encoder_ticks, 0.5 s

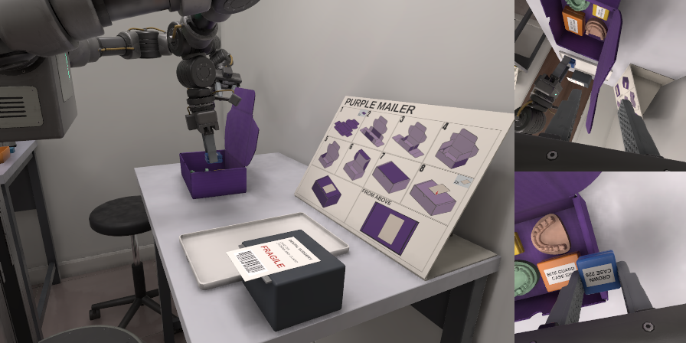R joints 107 10 -110 119 -71 -1 24, 446 -86 118, 14 -2 -99, -10 -99 0, 39. L joints 97 41 -96 76 -55 53 55, 590 190 242, -15 -81 -57, 98 -7 -17, 44. Torso joints 701. Base. Camera 221 -893 330, 39 87 -29, 92 -40 0
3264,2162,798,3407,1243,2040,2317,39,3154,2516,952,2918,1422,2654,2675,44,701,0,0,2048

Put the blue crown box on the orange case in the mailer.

3250,2021,815,3305,1248,2059,2343,31,3154,2515,953,2918,1422,2653,2676,44,701,0,0,2048
